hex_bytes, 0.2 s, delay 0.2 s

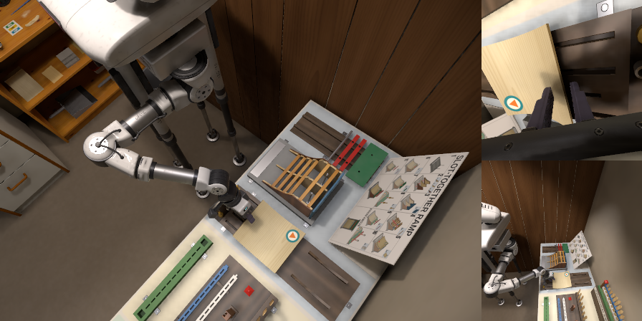R -71 1073 242, 35 88 -31, -67 47 58, 26. Base. Camera 1106, -8 91 40, 100 9 0

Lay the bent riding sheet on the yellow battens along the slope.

7CC6A07E562F7FB805BBB800800800
